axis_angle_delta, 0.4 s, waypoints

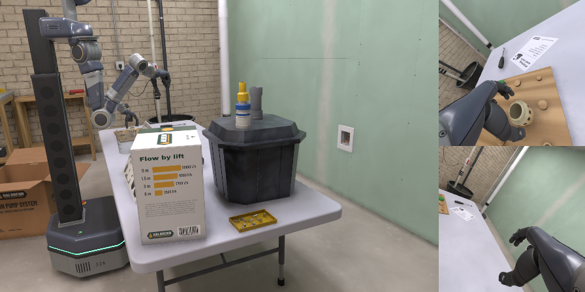R 420 -140 935, 30 29 -91, 66 63 42, 67, tips 15 6 125, 24 88 125, 7 87 125, -10 40 66, -21 39 59. L 311 634 603, 0 0 -100, -85 -53 0, 73, tips 15 -3 124, 24 -91 125, 6 -91 125, -10 -41 66, -21 -39 60. Base. Camera 104 -1805 1107, 33 90 -28, 93 -35 -4

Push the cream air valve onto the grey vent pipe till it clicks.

right position: 0.0 0.0 0.0; gripper: 6.7; thumb: 0.1 -0.1 -0.1; index: 0.0 0.0 0.1; middle: -0.1 0.0 0.0; ring: 0.0 0.0 0.0; little: 0.0 0.0 0.0
left position: -0.1 0.0 -2.8; rotation: 0.86 -0.07 0.51 0.1; gripper: 4.6; thumb: 0.0 -1.4 0.0; index: 0.0 1.5 0.0; middle: 0.0 1.5 0.0; ring: 0.0 0.0 0.0; little: 0.0 0.0 0.0
